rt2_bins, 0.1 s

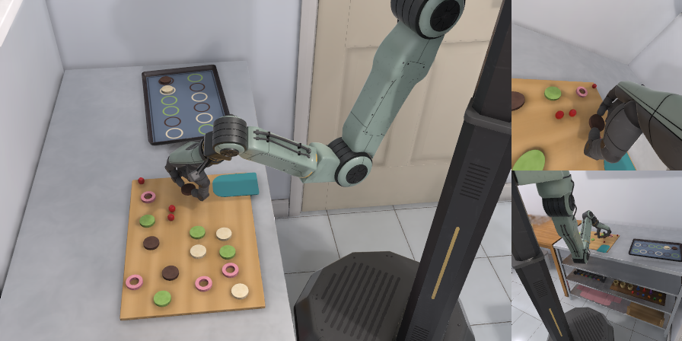R 492 323 844, 3 0 -100, 97 -24 3, 17, tips 23 30 128, 23 80 130, 8 53 85, -14 49 76. Base. Camera -112 1126 1796, 35 -66 -67, -89 -46 0

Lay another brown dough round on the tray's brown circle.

0 137 113 129 128 128 128 219 128 128 128 128 128 128 128 128 128 128 128 128 128 128 128
